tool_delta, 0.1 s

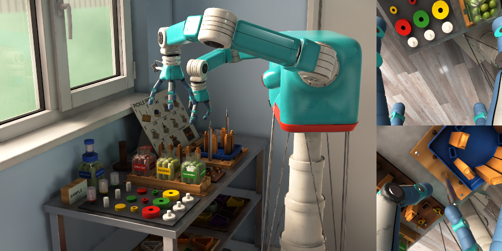R 44 521 2012, 5 99 12, 91 0 -41, 24, tips 0 -19 123, 95 0 110, 0 18 123, -96 0 108. L -59 363 1611, 0 100 0, 5 0 100, 126, tips 0 73 123, 73 0 123, 0 -73 123, -73 0 123. Base. Camera 732, 0 27 96, 100 1 0

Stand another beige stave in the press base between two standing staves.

R446505520501505500499t500501500i503500497m500500500r499500500 L500500500 B500500500
